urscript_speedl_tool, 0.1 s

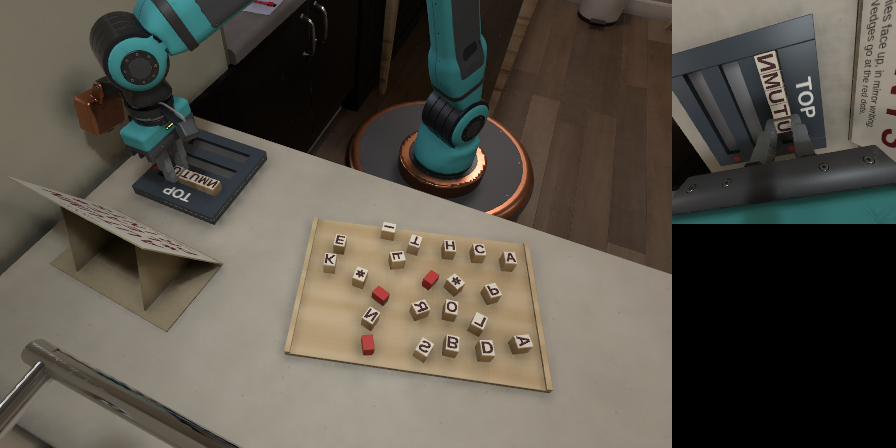R -275 544 542, 0 100 0, -42 0 -91, 21. Camera 1363, 1 79 61, 100 -2 0

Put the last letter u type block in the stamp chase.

speedl(in_tool([-0.001, -0.001, 0.004, 0.00, 0.00, 0.00]), a=5)
rq_move(172)
